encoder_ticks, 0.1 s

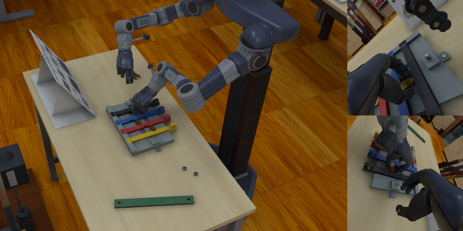R joints 68 54 -81 99 81 -77 -46, 438 -201 972, -1 0 -100, 36 93 0, 35, tips 14 22 124, 24 71 125, 7 71 126, -10 40 66, -22 39 59. L joints 2 69 -109 89 30 -78 105, 440 -59 886, 0 1 -100, -100 -2 0, 28, tips 16 -25 124, 24 -68 125, 7 -68 125, -10 -43 57, -22 -41 52. Torso joints 663. Base. Camera 1056 1321 2307, -36 -63 -69, -89 45 5
2827,2657,1132,3170,2969,1174,1523,35,14,22,124,24,71,125,7,71,126,-10,40,66,-22,39,59,2073,2830,807,3058,2392,1156,3238,28,16,-25,124,24,-68,125,7,-68,125,-10,-43,57,-22,-41,52,663,0,0,2048

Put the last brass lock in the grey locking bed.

2827,2657,1132,3170,2969,1174,1523,35,15,21,124,24,70,125,7,71,126,-10,40,66,-21,40,59,2073,2829,806,3057,2391,1156,3238,55,16,-8,123,24,-82,125,7,-78,125,-10,-41,64,-21,-39,58,663,0,0,2048
